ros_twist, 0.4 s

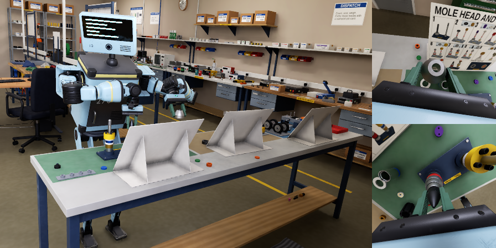R 427 -16 973, 0 0 -100, -33 -94 0, 28. L 570 199 1063, 67 -11 -74, -15 -99 0, 57. Base. Camera 1902 -775 1438, -77 59 -25, 59 80 9

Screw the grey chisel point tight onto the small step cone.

right_twist: {linear: {x: -0.001, y: 0.000, z: 0.000}, angular: {x: 0.02, y: -0.01, z: -2.05}}
right_gripper: {position: 0.000}
left_twist: {linear: {x: 0.000, y: 0.000, z: 0.000}, angular: {x: 0.00, y: 0.00, z: 0.00}}
left_gripper: {position: 0.047}
cmd_vel: {linear: {x: 0.000, y: 0.000}, angular: {z: 0.000}}
